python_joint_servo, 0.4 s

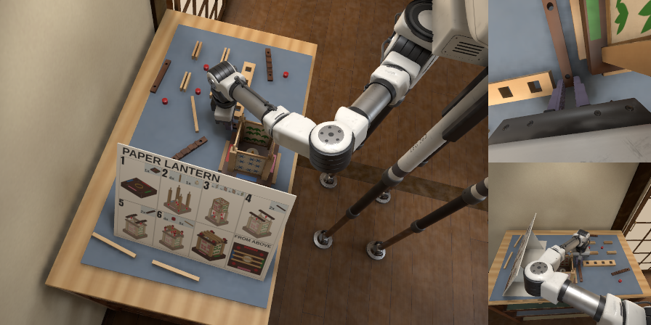R joints -68 90 107 108 -90 -81 -40, 657 123 823, -16 0 -99, -1 100 0, 17. Torso joints 676. Base. Camera 575 753 1852, 1 -44 -90, -97 -21 10
arm.servo_j([-1.185, 1.567, 1.863, 1.882, -1.577, -1.416, -0.703])
arm.gripper.move(0.017)
torso.move(0.676)
base.move(0.000, 0.000, 0.000)

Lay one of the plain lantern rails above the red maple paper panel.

arm.servo_j([-1.193, 1.589, 1.832, 1.897, -1.604, -1.440, -0.704])
arm.gripper.move(0.000)
